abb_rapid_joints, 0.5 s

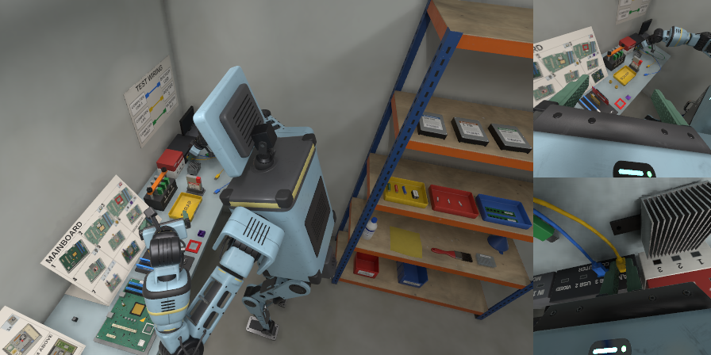R joints 95 51 -88 85 61 -50 37, 643 -332 37, 52 7 -85, -12 99 0, 14. L joints 42 63 42 141 -64 89 11, 309 291 406, 56 -66 -50, -76 -65 2, 110. Torso joints 441. Base. Camera -142 709 1174, 21 -67 -72, -94 -35 5
T_ROB_R: MoveAbsJ [94.7,51.2,-87.9,85.1,61.2,-50.2,36.6], vmax, fine, tool0;
T_ROB_R: g_MoveTo 13.7;
T_ROB_L: MoveAbsJ [42.3,63.0,42.1,140.6,-63.8,88.9,10.9], vmax, fine, tool0;
T_ROB_L: g_MoveTo 110.0;
Set_torso [441.4];
Set_base [0.0,0.0,0.0];

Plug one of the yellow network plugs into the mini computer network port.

T_ROB_R: MoveAbsJ [94.4,51.9,-87.7,86.5,60.6,-50.1,37.5], vmax, fine, tool0;
T_ROB_R: g_MoveTo 9.9;
T_ROB_L: MoveAbsJ [42.3,63.0,42.3,140.6,-63.7,89.0,10.9], vmax, fine, tool0;
Set_base [0.3,0.0,0.0];
